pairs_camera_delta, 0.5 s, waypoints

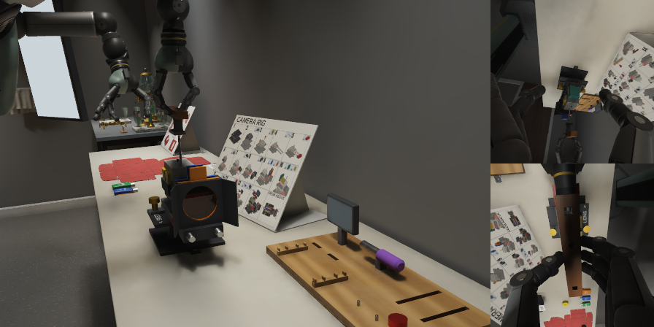R -169 -134 1082, -1 98 20, -94 6 -34, 19, tips 0 -19 143, 23 18 146, 0 18 146, -23 18 146. L -350 -150 1377, 29 93 -22, 86 -15 49, 80, tips 0 50 144, 23 -103 129, 0 -48 146, -23 -102 129. Base. Camera 406, -5 -98 -21

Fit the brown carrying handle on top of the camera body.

R: position x=+1 y=+11 z=+2 rotation rx=+0.0 ry=+0.0 rz=-0.1 grip=-14 thumb thumb_x=+0 thumb_y=+36 thumb_z=-21 index index_x=+0 index_y=-24 index_z=-11 middle middle_x=+0 middle_y=-24 middle_z=-11 ring ring_x=+0 ring_y=-25 ring_z=-12 | L: position x=+0 y=+0 z=+0 grip=+1 thumb thumb_x=+0 thumb_y=+0 thumb_z=+0 index index_x=+0 index_y=+0 index_z=+0 middle middle_x=+0 middle_y=+0 middle_z=+0 ring ring_x=+0 ring_y=+0 ring_z=+0 | base forward=+0 left=+0 turn_left=+0.0
